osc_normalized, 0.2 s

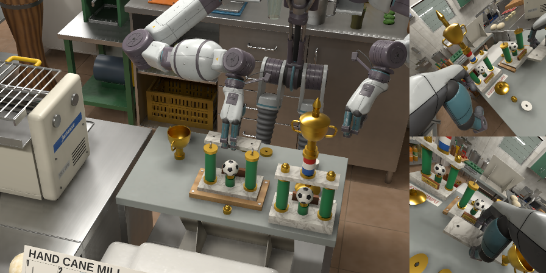R 578 -108 102, 1 -1 -100, 100 -4 1, 50, tips 21 21 153, 34 91 155, 9 92 154. L 577 269 205, 0 0 -100, -95 33 0, 29, tips 24 -24 133, 24 -92 135, 9 -54 93. Base. Camera 2157 236 1273, -78 -22 -58, -27 96 0

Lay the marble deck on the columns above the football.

[0.101, 0.021, 0.257, -0.011, 0.000, 0.010, 0.40, 0.000, 0.000, 0.000, 0.000, 0.000, 0.000, 0.000, 0.000, 0.000, 0.000, 0.000, 0.000, 0.000, 0.000, 0.000, 0.50, 0.000, 0.000, 0.000, 0.000, 0.000, 0.000, 0.000, 0.000, 0.000, 0.000, 0.000, 0.000]
